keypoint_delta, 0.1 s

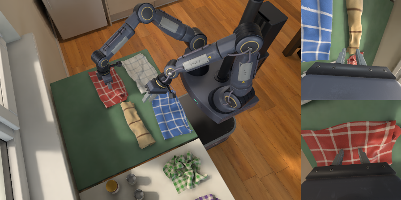R -276 1049 681, -2 100 -1, 44 0 -90, 46. L -41 944 514, -52 82 -23, -75 -57 -33, 31. Base. Camera 1867, -3 88 48, 100 3 0

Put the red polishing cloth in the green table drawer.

R500502500
